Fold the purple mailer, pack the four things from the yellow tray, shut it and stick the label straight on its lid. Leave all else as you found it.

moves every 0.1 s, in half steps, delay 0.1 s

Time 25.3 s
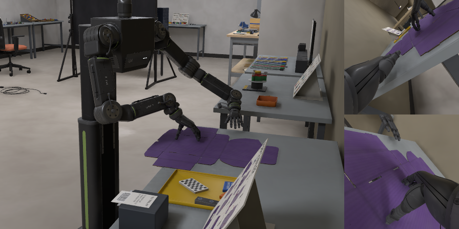C515 R521650710502600500600498497081t513489603i517587605m504589605r489590602l476588586e437609663 L579656760498595469506531595025t547412562i523380581m504371586r485378582l467399575e523585814

hold
hold
R495508497495500488500 L496506495
R492512498490500476500 L493512492
R489510499488500464500m499501500 L492516489498498499500
R487510499488500459500 L490516490
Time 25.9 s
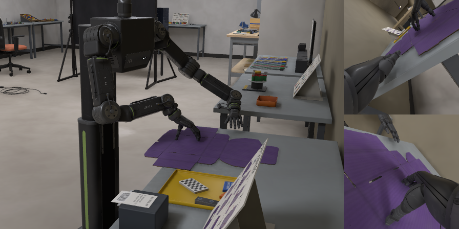C515 R521651710508600498600492497081t513488603i517587605m504589605r489590602l476588586e435609664 L579657760498595469506531595025t547412562i523380581m504371586r485378582l467399575e523585813

R488512498487500457500t500502501e450506504 L491518491
R488512498488500459500t501502501 L490518485
R492512498490498472500 L486512460e499506493
Rt501502501m500499500 L479506434e498504495
Rm500497501 L476500411e499506490
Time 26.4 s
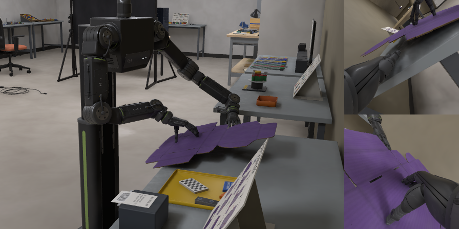C515 R520650710535593490593465499081t512489603i517587605m503592605r489590602l476588586e425611665 L577661757498595468505532595025t547412562i523380581m504371586r485378582l467399575e523588811

Rt501502501 L473500405e498510483
Rm501497501 L472498402
L472498402
Rm501496501 L472498402
R501514494502500501500 L473498408
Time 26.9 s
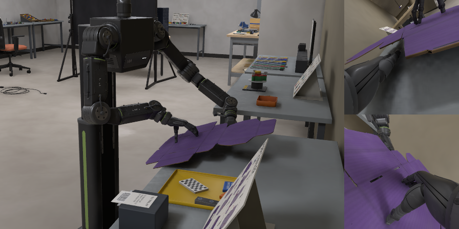C515 R520650710537592489593463500081t512489603i517587605m502592605r489590602l476588586e425611665 L571661737498595469505531595025t547412562i523380581m504371586r485378582l467399575e523590807

R504516493504500514500t502502501m501495502 L481498435
R508518490508502527500m502495502 L492498461
R509520491511500538500 L506498476500498500500
R509520491513500543500m501494502 L516496475
R508520493513500543500 L525494468500496500500
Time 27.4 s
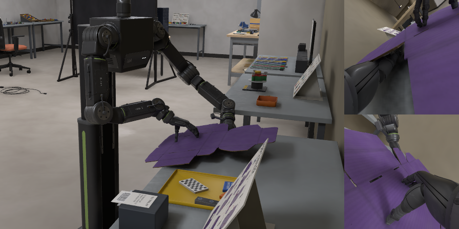C515 R520650710526596493597474498081t512489603i517587605m503591605r489590602l476588586e429610665 L568661725498595469505531595025t547412562i523380581m504371586r485378582l467399575e523592802

R507520492512500541500t502503501m501494502 L528486465
R503520495509500530500 L532460463501500498500i500499498
Rm502493503 L534428464501504498500
Ri501502499 L522404469500506500500e536458513
Rm503491503 L506396481
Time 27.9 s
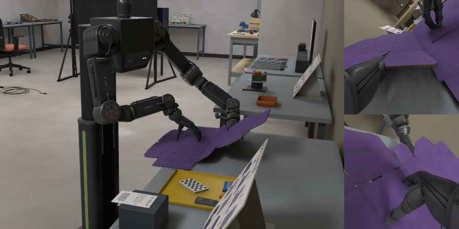C515 R522651710505600499600495497081t513490603i517588605m502592604r489590602l476588586e436609664 L574656718499595469505531595025t546413563i523380582m504371586r485378582l467399575e527591796

L484400491
Rm503490503 L467408498502502501500
Ri500503499 L454428504
Ri500504499m503489503 L456450505503500499500
Rt500501501i500503499 L496482500500500500500t502500499
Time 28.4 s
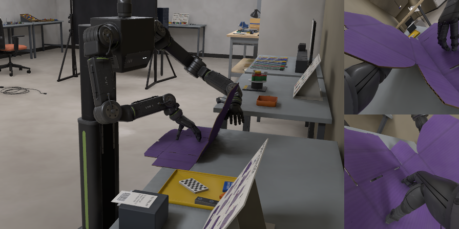C515 R522651710503600499600497496081t513490603i518587605m502592605r489590602l476588586e437609664 L571637716498595470507530595024t546412562i523380581m504371586r485378582l467399574e531582806

Rm503488502 L541510493497500501500
L576536487
Rm503487502 L588554489t502501500
L583568495498496499500t503501500
R491512495m503487502 L572572501499492497500t502501500
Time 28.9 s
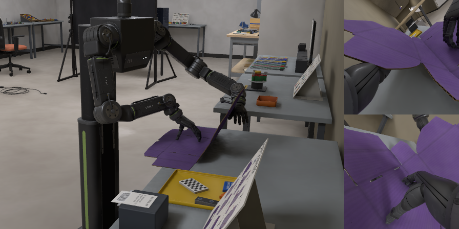C515 R522651710503600499600497496081t513490603i518590604m503592605r489590602l476588586e437609664 L579639715497595469506531595024t547412562i523380581m504371586r485378582l467399574e533584799

R489488478 L553566504t500500501
R485462453503498504500m503486502 L534554500t498500501
R482458417504498502500m501489502e478476424 L517532498
R479468390504498500500t499499500m499504500 L504516497
R475486372505498498500m498510499
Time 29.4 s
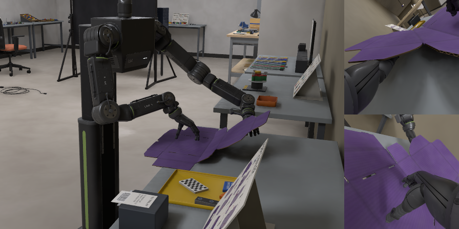C515 R520647703502600500600498497080t514491604i518590604m506579607r489590602l476588586e435608658 L590652715499595468503532595025t548413562i523380581m504371586r485378582l467399574e535586781

R473494366505500498500m498510498 L497500501t501500500
R474496365507500499500t500499500 Lt501500500
R477498364
R477498364505500498500 Lt499500500
R477500364505500498500
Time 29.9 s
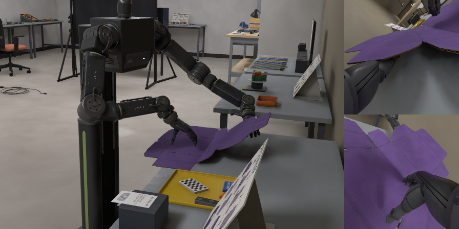C515 R515645676503600505600498498081t513489603i518590604m504589605r489590602l476588586e424598639 L590652715499595469503531595025t548413563i523380581m504371586r485378582l467398574e535586781

R474500365505500498500e462426429
R473500366505500498500
R475506367505500498500 Ll500500499
R478516378
R484536413503500499500
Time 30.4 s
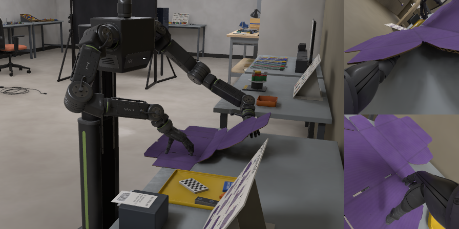C515 R510645648504600509600497498081t513489603i518590604m504589605r489590602l476588586e415583625 L590652714499595469503531595025t547413563i523380581m504371586r485378582l467398574e535586781

R490550451 Ll499500500
R494544483 Ll499497497
hold
R496520500
Rm498500501 Ll500500499
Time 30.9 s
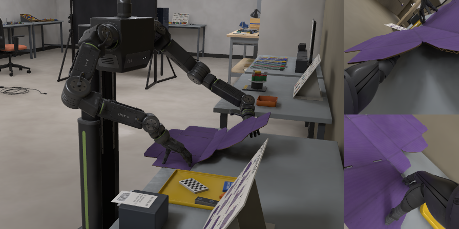C515 R509651636505599510600495498081t514488603i518590604m505590604r489590602l476588586e415580622 L590652715500595469503531595025t547413563i523380581m504371586r485378582l467398573e535586780

Rt498502500
Rt498503501m498501502
Rm497501502 Ll501500500
Rt498504501 Ll500498497
Rt498505501 L499500497
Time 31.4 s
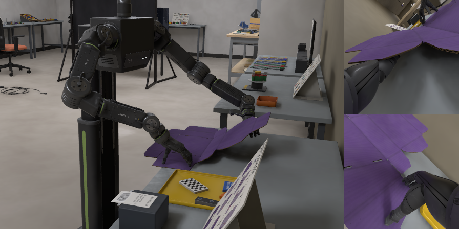C515 R509651636505599510600495498081t514487603i518590604m505589605r489590602l476588586e415580622 L590652715500595469503531595025t547413563i523380581m504371586r485378582l467400575e535586780

Rt497505501
Rm496502501
Rt497506502
hold
Rt497507502 Ll499498497
hold
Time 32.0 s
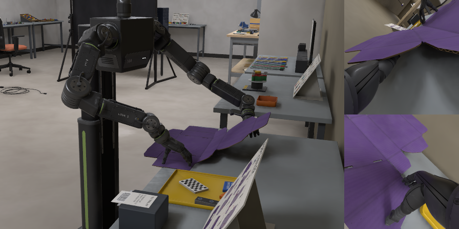C515 R509651637505599510600495498081t513488603i518590604m504589605r489590602l476588586e415580622 L590652715499595468503532595025t547413563i523380581m504371586r485378582l467399574e535586780

L490482497502502501500
Rt497507502m496502501 L469452494502504501500e497492571
L443426496502506501500
Rt497508502 L421418498502506501500
L405424502
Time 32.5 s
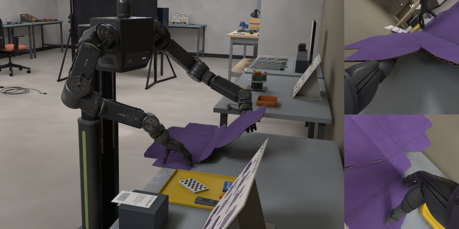C515 R509651637505599510600495498081t513488603i518590604m504589605r489590602l476588586e415580622 L585644715499595470505530595025t547413563i523380581m504371586r485378582l467399574e535585789

Rm496502501 L394436506504504502500t501500500
Rt498508502 L386454512504502502500
L383470518506502501500t501500500
L381490521506502501500
Rt499509502 L381508521506502501500e479472559
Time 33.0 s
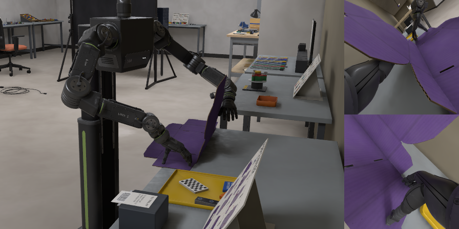C515 R509651637505599510600495498081t512488603i518590604m503590605r489590602l476588586e415580622 L562633718499596473506527596024t544412563i523380581m504371586r485378582l467399574e531579811

L385528521508500502500t503501499
L393542523509498500500
L407550524509498500500t505501499
Rt501509502 L425550520509498500500t504502500
Rm496500500 L450540511506498501500
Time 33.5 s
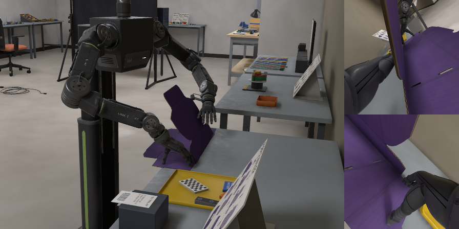C515 R508651637505599510600495499081t511489603i518590604m503591606r489590602l476588586e415580622 L540640724499598478505522598024t544411562i523380581m504371586r485378582l467398574e526576821

Rt502509502m496499500 L475524504t505502501
L491510500503500499500
Rt503510503 Lt506502501l500500499
Rt503509502m496498501
Rt503508502 Lt506503501
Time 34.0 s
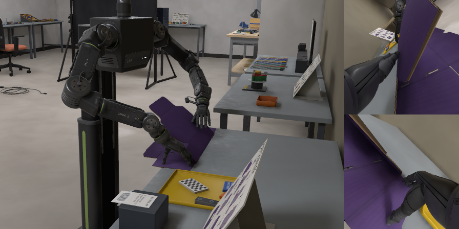C515 R509651637504599510600496499081t511489603i518590604m503591605r489590602l476588586e416580622 L535644725499598481504519598024t544412562i523380581m504371586r485378582l467399574e523577822

Rt503507501m496497501 Lt507503501l500498497
Rt503506501 L505498496
Rt503505501m497497502 L525480488496504498500t507504501
Rm497496502 L550462480494506499500
L574450474491506500500l499498497
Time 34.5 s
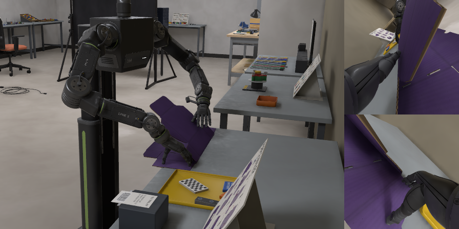C515 R508651636504599509600496499081t512489602i518590604m503592605r489590602l476588586e416580622 L537642725499598480505520598026t548414563i523380581m504371586r485378582l467399575e524577822

Rt503505501m497495502 L586450472491504500500t504502500
Rt504505501 L592460473491502500500
Rt504505501 L595470473494502499500t501500500
L599484474494502499500
R497516501m497494501 L600496473494500499500
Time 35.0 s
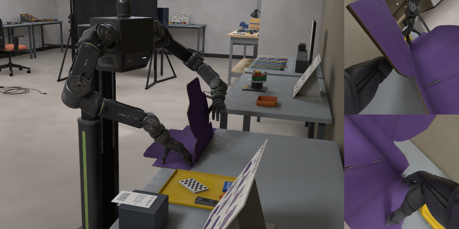C515 R508651636504599509600496499081t512489602i518590604m503591605r489590602l476588586e416580622 L555633719498597474507526596028t552415563i523380581m504371586r485378582l467399574e529576817

R501488510502496501500 L599510474493500501500t496498500
R504460523500488500500t504505501 L594518483494498499500t495498500
R512452541498474499500m498494501 L576516524
R514462558496464498500t499498500m501501500 L553508570
R516480570496458498500t498497500m502503499 L534502608
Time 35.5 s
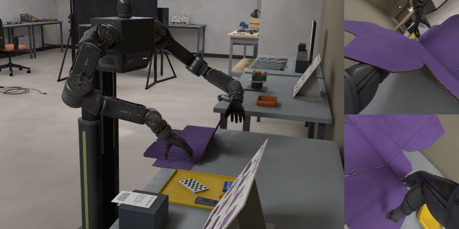C515 R510646640503600509600496508081t515493603i518590604m501586606r489590602l476588586e416578621 L575635717498595470507530595025t547413563i523380581m504371586r485378582l467399574e532581805

R518492574496456498500 L523502620501496498500e485476556
R521498573497456496500t498498500m502502499 L504512617506490501500
R520500571497454496500t499499500 L483520609512484502500
R520500571496454498500 L457528599520476502500
R519498570496454498500 L436532591524470502500
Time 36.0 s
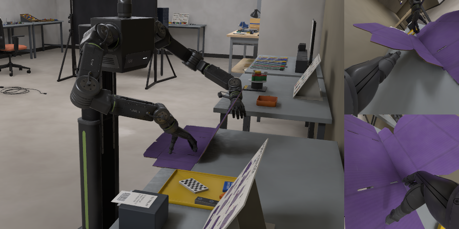C515 R514644655503600507592495539081t513489603i518590604m503589605r489590602l476588586e423579621 L577638741500596474501526596025t547413563i523380581m504371586r485378582l467398574e528576818

R519498570496456498500 L427534583524468502500
R519498570496456498500 L427534574524468502500
R519500570496456498500 L447524551515478502500
R520502568496456498500 L470512525
R520512568496456498500 Ll501500500
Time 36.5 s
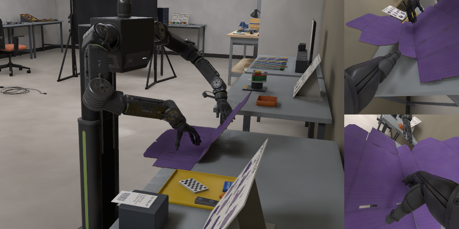C515 R519644670502600505574495567081t513489603i518590604m504589605r489590602l476588586e435581623 L564644757503599489480511597025t547413563i523380581m504371586r485378582l467398573e522564833

R520524563496458498500 Ll500500499
R512542545498470499500 L497498501
R504552525 Ll499500500
R498544508 Ll499497497
hold
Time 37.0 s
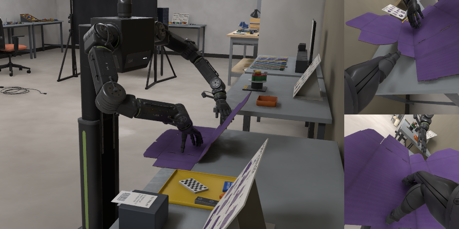C515 R522651680501600504557496582081t513488603i518590604m504589605r489590602l476588586e445585629 L564644758502599489480511597025t547413563i523380581m504371586r485378582l467400575e521563833

Rt500503501m500501501
R495518497500500500500 Ll500500499
Rt501504501m501502501
hold
Rt500505502m500502502 Ll501500500
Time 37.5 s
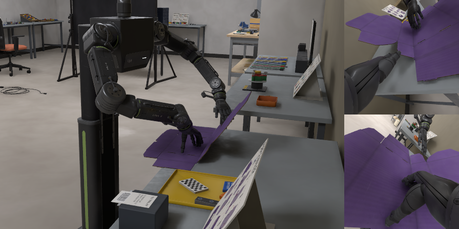C515 R522651680502600503557496582081t513486602i518590604m503589604r489590602l476588586e445586630 L563644758502599489480511597025t547413563i523380581m504371586r485378582l467399575e521563833

Rt500506502 Ll500498497
Rt500506502m500502502
R496520498t500506502 Li500500501l499498497
Rt500507502m500503501 Lt511507502i499501502m500501501l499498497
Lt525530514i497505505m500505503r501502502l500498497
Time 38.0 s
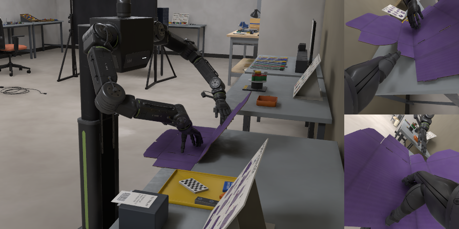C515 R522651680503600504557495582081t513487603i518590604m503589606r489590602l476588586e445586630 L563644758502599489480511597025t547413563i523379581m504371586r485378582l467399575e521563833

Lt519560527i496507506m500510504r502504503l502497497
Rt500508502m500503500 Lt491584533i496508506m499514504r504509505l505497497
Lt451589517i498506504m499512501r503508504l506496495
Rt500509502 Lt446564501
Rm500503500 Lt463535492m500503500r501502501
